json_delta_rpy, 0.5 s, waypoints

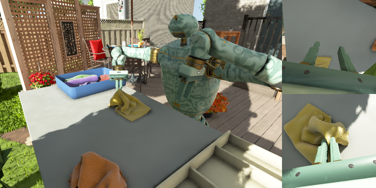R 523 -147 879, 40 58 -71, 82 -57 0, 8. L 482 270 977, 17 -13 -98, 98 10 16, 45. Base. Camera 975 620 1232, -58 -72 -39, -78 62 1

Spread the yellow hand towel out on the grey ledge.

{"right": {"position": {"x": 0.2, "y": -7.5, "z": -10.6}, "rotation": {"roll": 0.1, "pitch": -0.1, "yaw": 0.2}, "grip": 0.04}, "left": {"position": {"x": 0.5, "y": -0.2, "z": -0.1}}, "base": {"forward": 0.0, "left": -0.5, "turn_left": 0.0}}
